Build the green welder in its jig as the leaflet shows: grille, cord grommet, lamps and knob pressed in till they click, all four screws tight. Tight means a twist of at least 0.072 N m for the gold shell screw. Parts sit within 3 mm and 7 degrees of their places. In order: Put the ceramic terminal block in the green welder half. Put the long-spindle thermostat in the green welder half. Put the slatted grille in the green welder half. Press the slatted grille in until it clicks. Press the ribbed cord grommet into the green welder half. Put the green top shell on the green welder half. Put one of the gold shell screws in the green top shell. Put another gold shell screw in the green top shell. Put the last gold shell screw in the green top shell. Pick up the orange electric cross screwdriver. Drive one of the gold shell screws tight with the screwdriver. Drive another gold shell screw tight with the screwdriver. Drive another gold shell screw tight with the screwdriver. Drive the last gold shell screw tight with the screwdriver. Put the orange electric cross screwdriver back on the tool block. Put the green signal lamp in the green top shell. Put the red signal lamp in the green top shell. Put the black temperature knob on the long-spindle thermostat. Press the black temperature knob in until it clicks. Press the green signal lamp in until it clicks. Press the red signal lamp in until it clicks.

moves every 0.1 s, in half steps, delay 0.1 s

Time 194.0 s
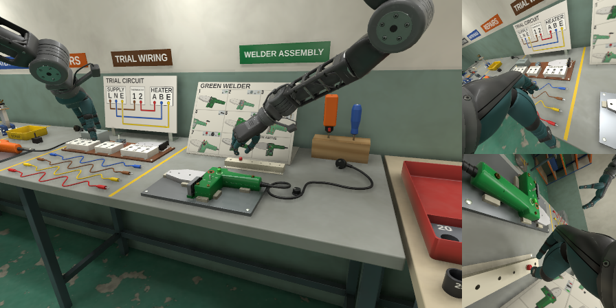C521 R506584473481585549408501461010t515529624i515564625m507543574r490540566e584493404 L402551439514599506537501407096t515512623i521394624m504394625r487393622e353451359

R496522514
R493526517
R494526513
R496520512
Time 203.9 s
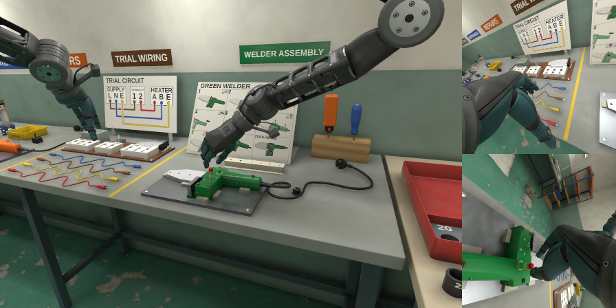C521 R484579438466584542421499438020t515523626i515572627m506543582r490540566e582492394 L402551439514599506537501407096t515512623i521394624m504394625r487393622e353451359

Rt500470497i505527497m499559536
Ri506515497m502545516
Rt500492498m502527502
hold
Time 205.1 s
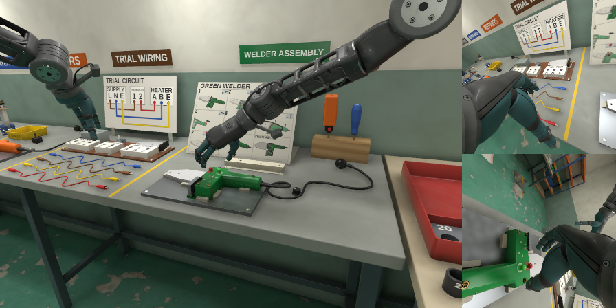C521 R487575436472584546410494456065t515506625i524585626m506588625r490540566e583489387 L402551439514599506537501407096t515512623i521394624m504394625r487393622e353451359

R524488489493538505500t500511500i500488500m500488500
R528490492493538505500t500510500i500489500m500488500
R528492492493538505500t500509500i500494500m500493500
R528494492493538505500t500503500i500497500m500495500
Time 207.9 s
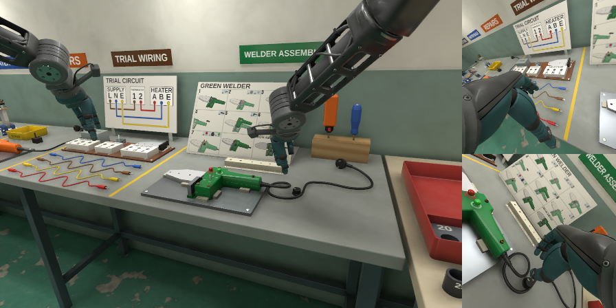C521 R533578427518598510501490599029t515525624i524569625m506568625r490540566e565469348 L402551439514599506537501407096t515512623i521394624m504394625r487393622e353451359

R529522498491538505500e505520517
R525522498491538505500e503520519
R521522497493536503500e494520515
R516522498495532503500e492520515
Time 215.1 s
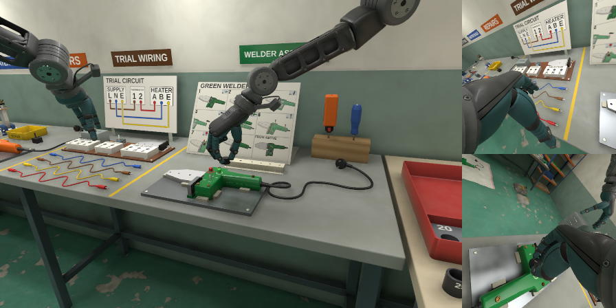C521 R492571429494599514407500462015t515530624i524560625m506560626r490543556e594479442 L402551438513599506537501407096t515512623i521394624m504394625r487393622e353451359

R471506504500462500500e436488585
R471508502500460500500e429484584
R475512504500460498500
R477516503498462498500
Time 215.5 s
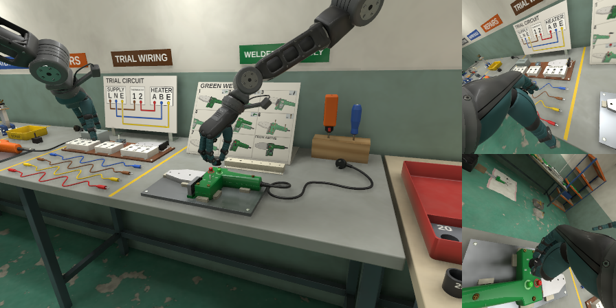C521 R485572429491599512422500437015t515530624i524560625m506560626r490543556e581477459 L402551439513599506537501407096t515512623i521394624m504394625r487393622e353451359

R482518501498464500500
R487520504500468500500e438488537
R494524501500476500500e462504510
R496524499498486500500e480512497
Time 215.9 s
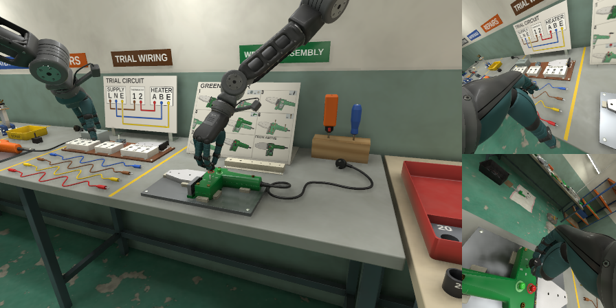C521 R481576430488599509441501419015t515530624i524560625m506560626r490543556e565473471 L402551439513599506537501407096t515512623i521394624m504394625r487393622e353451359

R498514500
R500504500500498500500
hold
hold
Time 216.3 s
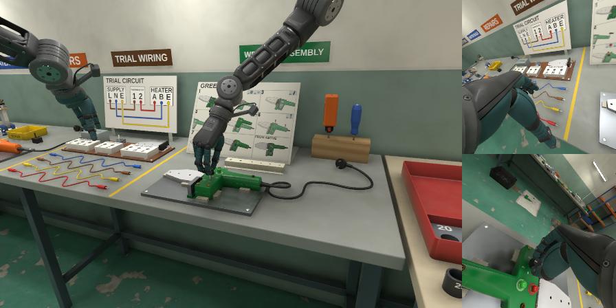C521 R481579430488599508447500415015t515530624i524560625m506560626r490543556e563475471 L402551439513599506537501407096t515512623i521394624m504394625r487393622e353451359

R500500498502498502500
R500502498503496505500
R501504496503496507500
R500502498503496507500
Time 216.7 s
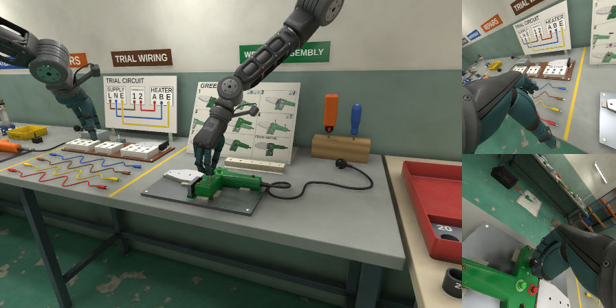C521 R481579430486599509448500414015t515530624i524560625m506560626r490543556e563475471 L402551439514599506537501407096t515512623i521394624m504394625r487393622e353451359

R502500498501496504500
hold
hold
R500502500
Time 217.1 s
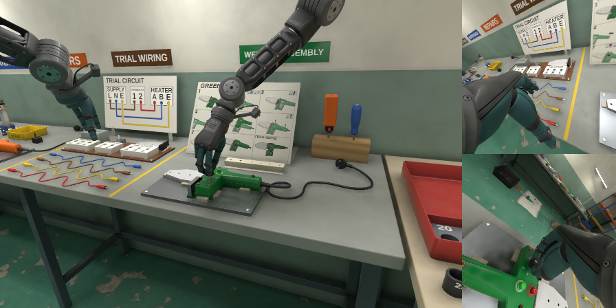C521 R481579429483598510451500413015t515530624i524560625m506560626r490543556e563475470 L402551439514599506537501407096t515512623i521394624m504394625r487393622e353451359

hold
R500504500
R500506500
R500506500
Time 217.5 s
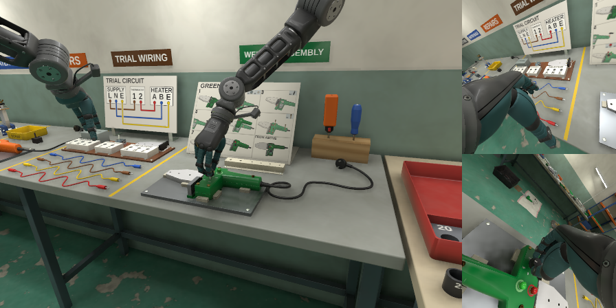C521 R481580429483598510451500413015t515530624i524560625m506560626r490543556e563475470 L402551439514599506537501407096t515512623i521394624m504394625r487393622e353451359

hold
hold
Rt501512497
hold
R500506500
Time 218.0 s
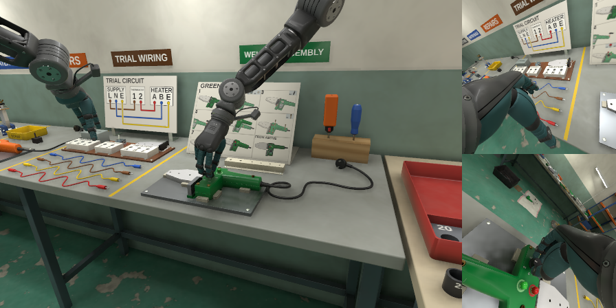C521 R481580429483598510451500413015t515530625i524560625m506560626r490543556e563475470 L402551439514599506537501407096t515512623i521394624m504394625r487393622e353451359

R500512500502498498500
R500510500
R500504500500500500500
hold
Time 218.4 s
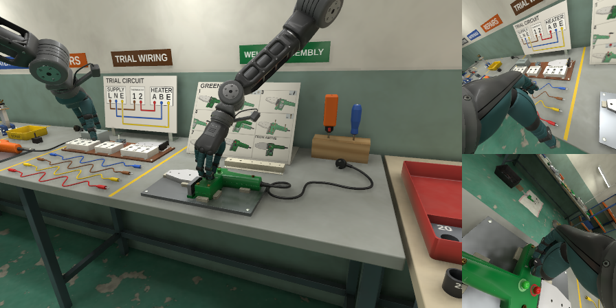C521 R481582429484598510451501413015t515530625i524560625m506560626r490543556e562476470 L402551438513599506537501407096t515512623i521394624m504394625r487393622e353451359

R500500500
hold
Rt500506499i499497499m500497499
Rt499500500i500499500m500499500
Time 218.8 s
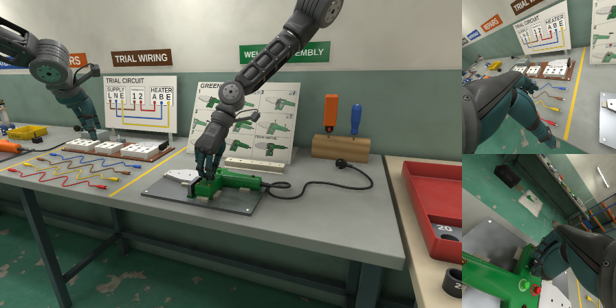C521 R481582429483598510451501413015t515530625i524560625m506560626r490543556e562476470 L402551439514599506537501407096t515512623i521394624m504394625r487393622e353451359

Rt500498500i500502500m500502500
Rt500496500i500505500m500504500
Rt500494500i500509500m500510500r500499502
Rt500496499r500498506
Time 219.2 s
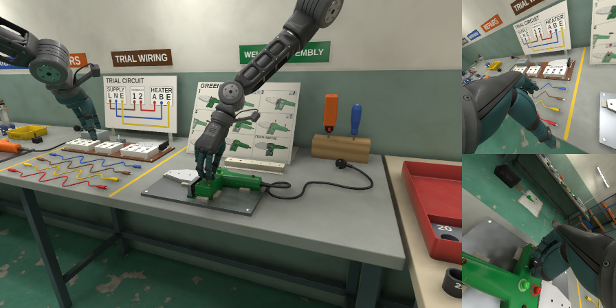C521 R481582429483598510451501413020t515527625i524562625m506562626r490543556e562476470 L402551439514599506537501407096t515512623i521394624m504394625r487393622e353451359

Rt500499499m500505499r500498508
Ri500501500
R502494500r500499504
R502482498
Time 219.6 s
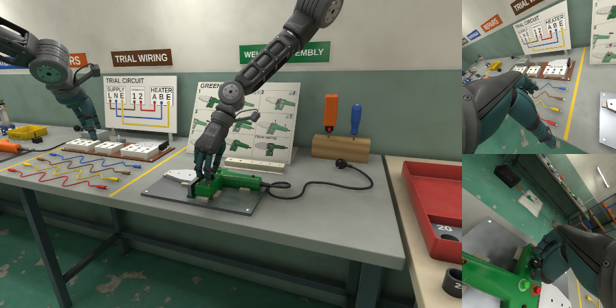C521 R481582429483598510451501413031t515524624i524569625m506570625r490541563e562476470 L402551439514599506537501407096t515512623i521394624m504394625r487393622e353451359

R504476499r500500502
R504478499
R502484498m500499500
R500492498
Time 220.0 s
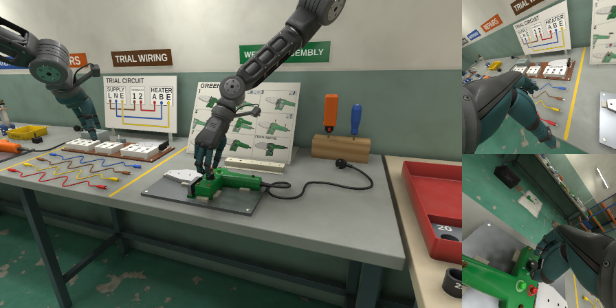C521 R482578429483598510451501413031t515524624i524569625m506570625r490540566e564474471 L402551439514599506537501407096t515512623i521394624m504394625r487393622e353451359

hold
hold
Rt501501500i500501500
Rt515507500i501511501m500505502r500500501
Rt539524493i502535497m501523504r499500518
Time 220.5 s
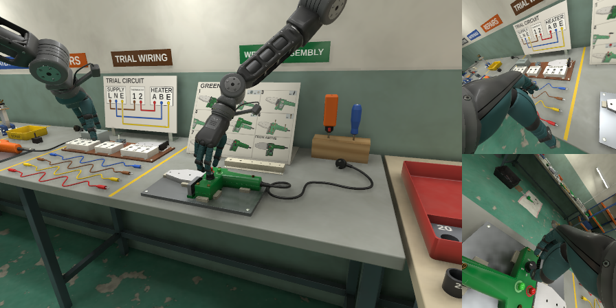C521 R482577429483598510451501413030t516524624i524570626m506569625r490540566e565474471 L402551439514599506537501407096t515512623i521394624m504394625r487393622e353451359

Rt549543478i502554486m500555497r497523546
Rt535556462i502557473m499568482r494574547
Rt502558456i501535478m498554476r493600511
Ri500514488m498523485r496577484
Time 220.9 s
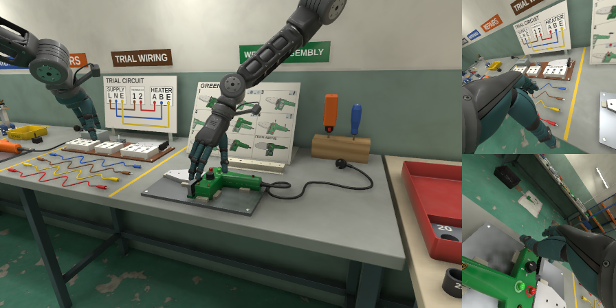C521 R482577429483598510451501413043t571576595i527633607m506635618r485589622e565474471 L402551439514599506537501407096t515512623i521394624m504394625r487393622e353451359

Rt491516487i500505494m499509491r499524488
Rt497500501i496493507m499496503r500501498
Rt498485510i491463524m499461518r501475514
Rt489472514i491428527m500412506r504433510
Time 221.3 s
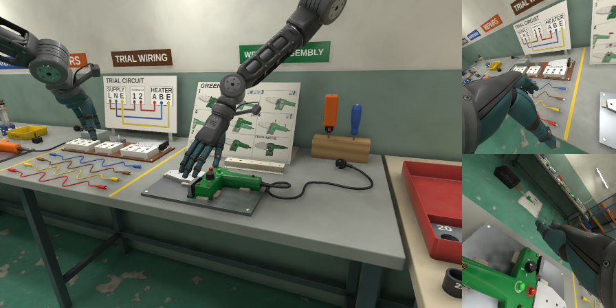C521 R482577429483598510451501413027t560601575i526639601m504649607r483636606e565474471 L402551439514599506537501407096t515512623i521394624m504394625r487393622e353451359

Rt477460508i495426515m502408468r506410476
Rt469458496i500447500m503442450r506434450
Rt475470492i501476496
Rt486484494i500495499r501496482
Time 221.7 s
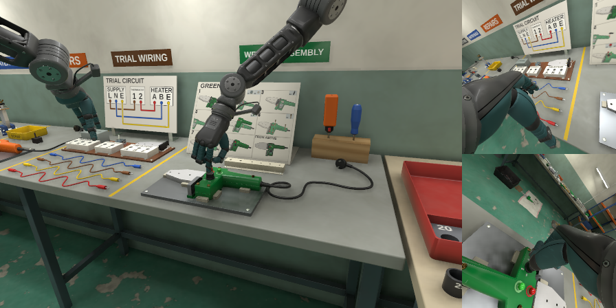C521 R482577429483598510451501413000t531555585i517554626m506544581r490541578e565474471 L402551439514599506537501407096t515512623i521394624m504394625r487393622e353451359

Rt495497498i500498500m500500496r500499493
Rt498497499i500496499r500500496
R500498502494504499500
R500498502488510498500
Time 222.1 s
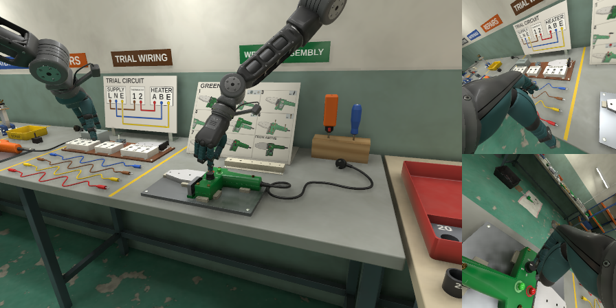C521 R482577429483598510451500413000t522545581i517549625m506544574r490540567e565474471 L402551439514599506537501407096t515512623i521394624m504394625r487393622e353451359

R499500506484514498500
R497500506480518497500
R497500508476520498500
R499502508474522500500
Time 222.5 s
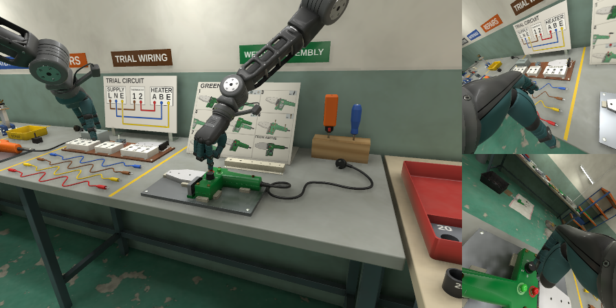C521 R481577429485599501443492418000t521544580i517548625m506544574r490540566e566474470 L402551439514599506537501407096t515512623i521394624m504394625r487393622e353451359

R499504508474522500500
R497504506473522502500
R497504506475520502500
R501506504479518503500
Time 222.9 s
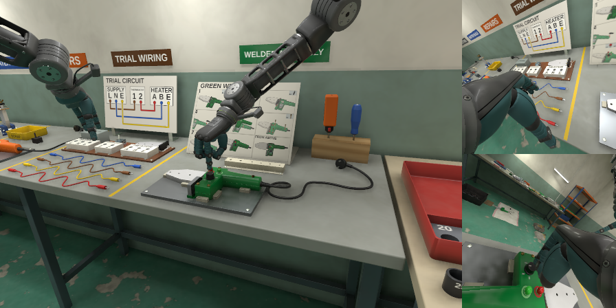C521 R481577430484597484431477432000t521544580i517548625m506544574r490540566e571479463 L402551439514599506537501407096t515512623i521394624m504394625r487393622e353451359

R499504504485514504500
R500504502490510502500
hold
R500500502498502500500
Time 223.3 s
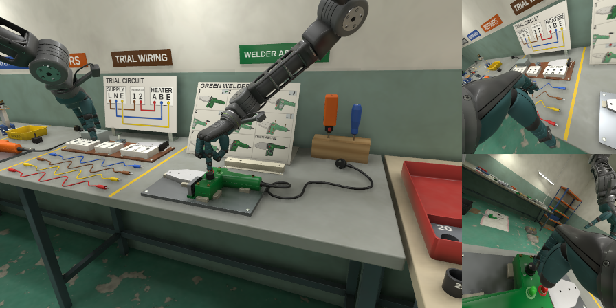C521 R481578431479594474424468443000t521544580i517548625m506544574r490540566e574482457 L402551438514599506537501407096t515512623i521394624m504394625r487393622e353451359

hold
hold
R500508498
R500516498
R502518498
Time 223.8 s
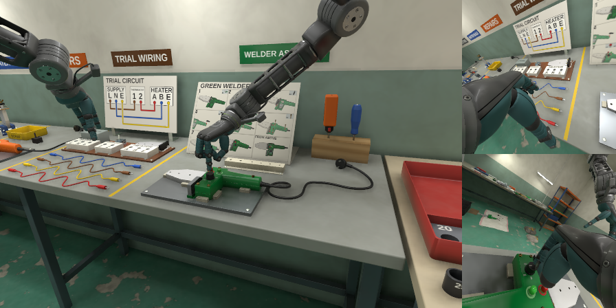C521 R481579431479594473424467444000t521544580i517548625m506544574r490540566e573483457 L402551439514599506537501407096t515512623i521394624m504394625r487393622e353451359

R504518501e492506497
R506522501e490506497
R508526501
R508526499
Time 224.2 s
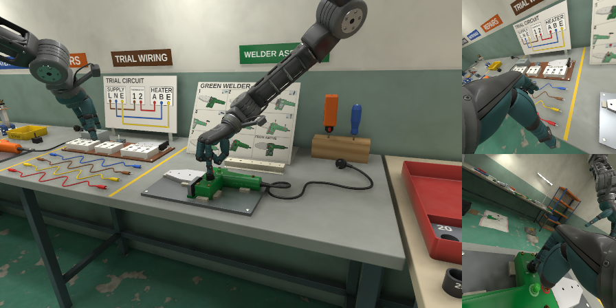C521 R481581431479594472424466444000t521544580i517549625m506544574r490540566e572484456 L402551439514599506537501407096t515512623i521394624m504394625r487393622e353451359

R506524499
R502510498
R498494500
R496480499i501497499
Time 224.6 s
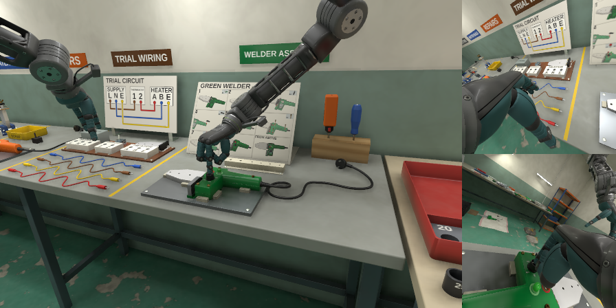C521 R481581431479594473424466444000t521544580i517550625m506544574r490540566e573484456 L402552439514599506537501407096t515512623i521394624m504394625r487393622e353451359

R498472502i500497499
R500480500i500499500
Ri500501500
hold
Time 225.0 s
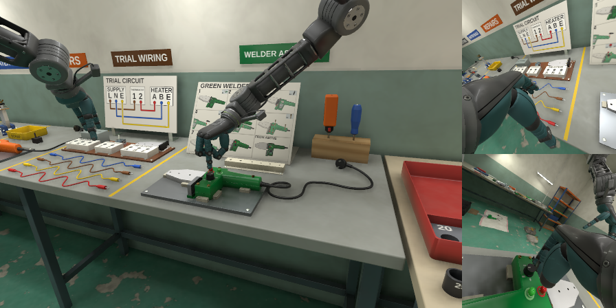C521 R481577431479594473424467444000t521544580i517547624m506544574r490540566e574482458 L402551439514599506537501407096t515512623i521394624m504394625r487393622e353451359

hold
R511496518i500502501
R523496536t500501500
R530508545e510492503
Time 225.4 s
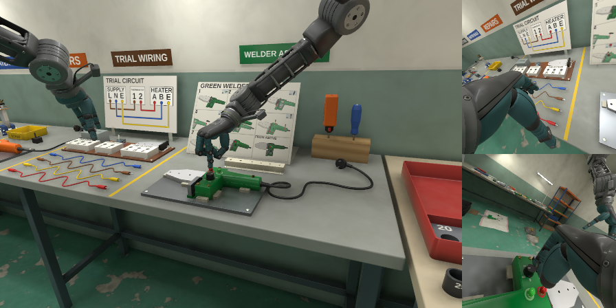C521 R482576432479594473424467444000t521543580i518545624m506544574r490540566e575481458 L401551438513599506537501407096t515512623i521394624m504394625r487393622e353451359

R526524540i499501500
R516530525
R507528507
R504526499
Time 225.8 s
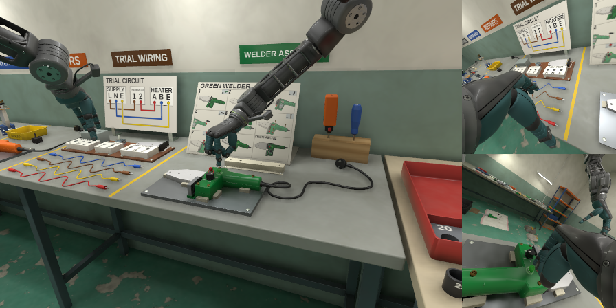C521 R487579440479594473424467444000t521544580i517546624m506544574r490540566e576481457 L402551439514599506537501407096t515512623i521394624m504394625r487393622e353451359

R507524497
R510524500
R506520499i500501500
R502506498i500501500
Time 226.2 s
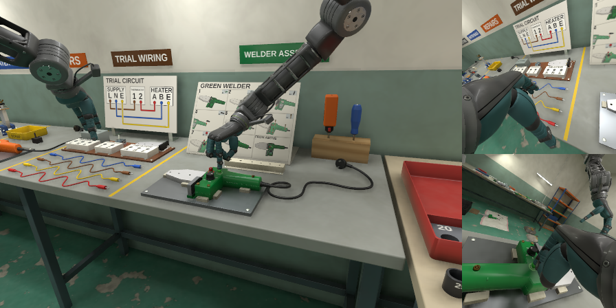C521 R487582440479594472425466444000t521544580i517547624m506544574r490540566e575483456 L402551439514599506537501407096t515512623i521394624m504394625r487393622e353451359

R498490500
R498478500e508484515
R498470502
R500480502i500501500
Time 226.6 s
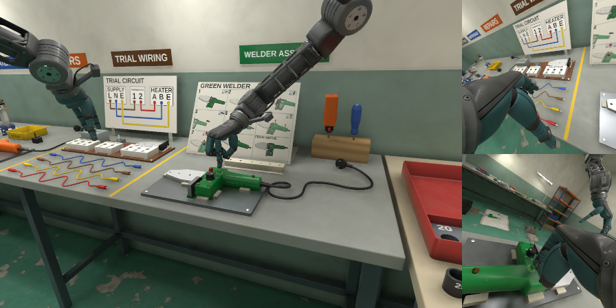C521 R487580440479594473424467444000t521544580i518546624m506544574r490540566e576481457 L402551438514599506537501407096t515512623i521394624m504394625r487393622e353451359

R500492498
hold
Ri500501500
R498500502
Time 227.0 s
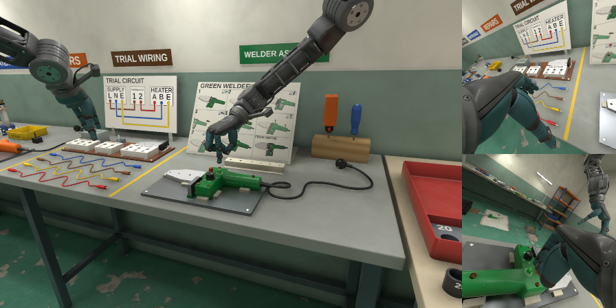C521 R487577440479594473424467444000t521544580i518545624m506544574r490540566e577479458 L402551439514599506537501407096t515512623i521394624m504394625r487393622e353451359

R483502505
R470504512i500501500
R468512513i499503501
R476522511
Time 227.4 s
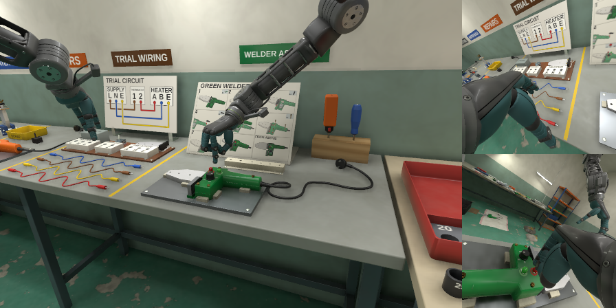C521 R483578442479594473424467444000t521544580i518545623m506544574r490540566e574480459 L402551439513599506537501407096t515512623i521394624m504394625r487393622e353451359

R489524504i500502501
R498522500i500502501
R506522499
R509524497
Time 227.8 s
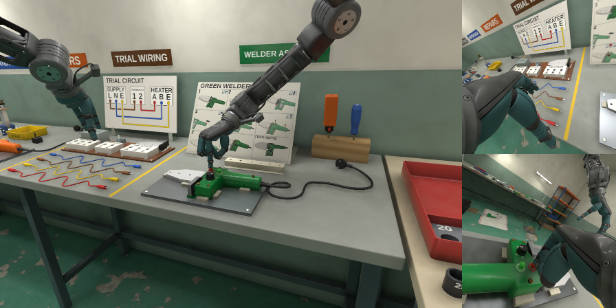C521 R481582442479594473424467444000t521544580i518548625m506544574r490540566e570484458 L402551439514599506537501407096t515512623i521394624m504394625r487393622e353451359

R509524497
R508520499i499500500
R504506499
R500490500e504490513
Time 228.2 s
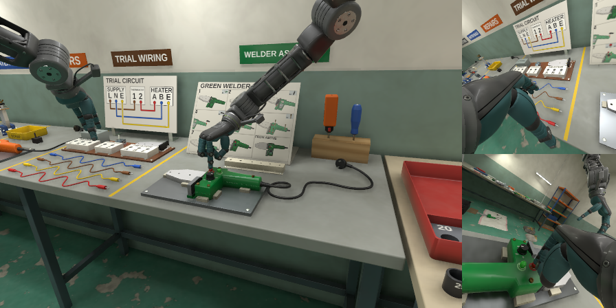C521 R481582442479594472424466444000t521544580i517549625m506544574r490540566e569484457 L402552439514599506537501407096t515512623i521394624m504394625r487393622e353451359

R498476502e507484517
R498470502e512482514
R500480500
hold
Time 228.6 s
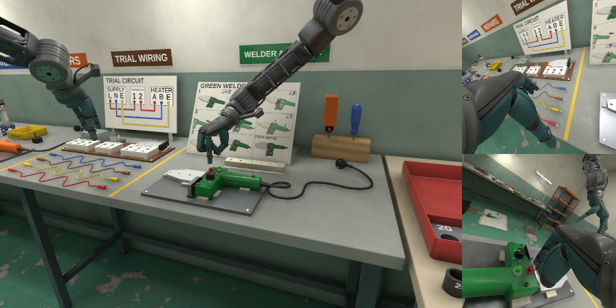C521 R481578443479594473424467444000t521544580i517548625m506544574r490540566e571481460 L402551439514599506537501407096t515512623i521394624m504394625r487393622e353451359

hold
hold
R501476496
R500452488
R502432474
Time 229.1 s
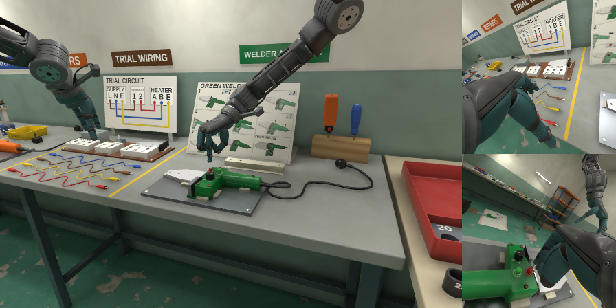C521 R481577442479594473424467444000t521544580i517548625m506544574r490540566e573480461 L402551439514599506537501407096t515512623i521394624m504394625r487393622e353451359

R504420458e537456524
R504418448e533454525
R504424448e527458520
R503440456e518468515
